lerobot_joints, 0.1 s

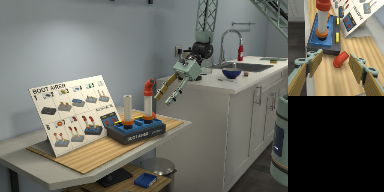R joints 43 43 131 93 45 1, 634 -242 148, 56 44 -71, 68 -73 9, 78. Torso joints 179. Base. Camera 486 1211 518, 17 -96 -24, -99 -17 0
{"j1.pos": 43.2, "j2.pos": 43.2, "j3.pos": 131.0, "j4.pos": 92.7, "j5.pos": 44.5, "j6.pos": 1.3, "grip.pos": 44, "t1.pos": 178.8, "forward.pos": 0.0, "left.pos": 0.0, "turn_left.pos": 0.0}

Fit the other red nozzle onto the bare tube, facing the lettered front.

{"j1.pos": 44.5, "j2.pos": 47.2, "j3.pos": 131.5, "j4.pos": 100.6, "j5.pos": 49.2, "j6.pos": 0.5, "grip.pos": 44, "t1.pos": 178.8, "forward.pos": -0.1, "left.pos": 0.0, "turn_left.pos": 0.0}
